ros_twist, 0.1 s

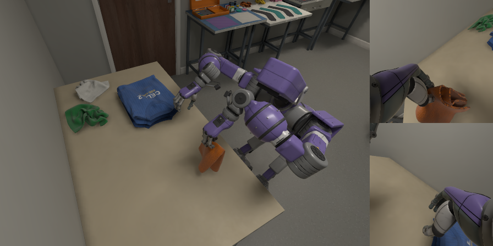R 527 -243 968, 26 1 -97, 97 0 26, 46, tips 15 17 124, 21 77 126, 4 78 126, -13 78 122. L 550 23 1014, 1 1 -100, -100 0 -1, 5, tips 8 -38 124, 22 -55 125, 4 -61 126, -13 -53 122. Base. Camera 915 444 1697, -34 -59 -73, -88 48 2

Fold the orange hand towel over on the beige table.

right_twist: {linear: {x: 0.000, y: 0.000, z: 0.000}, angular: {x: 0.00, y: 0.00, z: 0.00}}
right_gripper: {position: 0.046}
right_thumb: {thumb_x: 0.000, thumb_y: 0.000, thumb_z: 0.000}
right_index: {index_x: 0.000, index_y: 0.000, index_z: 0.000}
right_middle: {middle_x: 0.000, middle_y: 0.000, middle_z: 0.000}
right_ring: {ring_x: 0.000, ring_y: 0.000, ring_z: 0.000}
left_twist: {linear: {x: 0.000, y: 0.000, z: 0.000}, angular: {x: 0.00, y: 0.00, z: 0.00}}
left_gripper: {position: 0.000}
left_thumb: {thumb_x: 0.000, thumb_y: 0.000, thumb_z: 0.000}
left_index: {index_x: 0.000, index_y: 0.000, index_z: 0.000}
left_middle: {middle_x: 0.000, middle_y: 0.000, middle_z: 0.000}
left_ring: {ring_x: 0.000, ring_y: 0.000, ring_z: 0.000}
cmd_vel: {linear: {x: -0.087, y: -0.147}, angular: {z: 0.00}}
